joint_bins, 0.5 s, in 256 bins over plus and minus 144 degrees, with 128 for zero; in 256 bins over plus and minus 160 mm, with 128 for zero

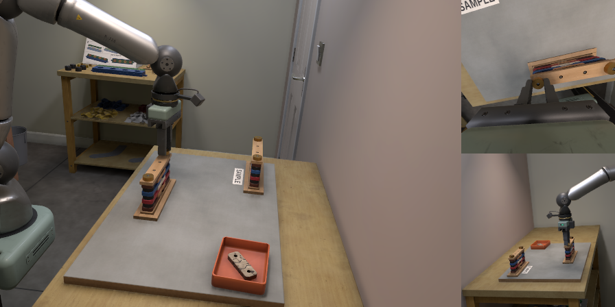R joints 58 4 -16 111 1 64 -156, 157 -389 127, 0 0 -100, -99 16 0, 24. Torso joints 404. Base. Camera -752 -579 501, 93 2 -38, 5 -99 8

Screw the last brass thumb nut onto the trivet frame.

125 128 125 128 128 128 181 49 128 128 128 128
